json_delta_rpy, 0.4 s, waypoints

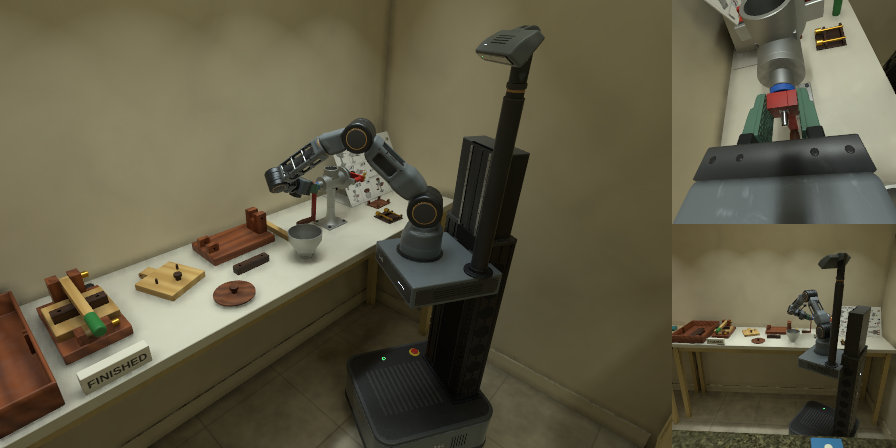R 359 -350 194, -79 -48 -38, -50 86 -6, 32. Base. Camera 674 1051 745, -25 -86 -44, -96 28 2

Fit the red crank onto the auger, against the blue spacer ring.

{"arm": {"position": {"x": -2.2, "y": -1.7, "z": 0.0}, "rotation": {"roll": 0.0, "pitch": -0.1, "yaw": 0.0}, "grip": 0.00}, "base": {"forward": 0.1, "left": 0.0, "turn_left": 0.1}}
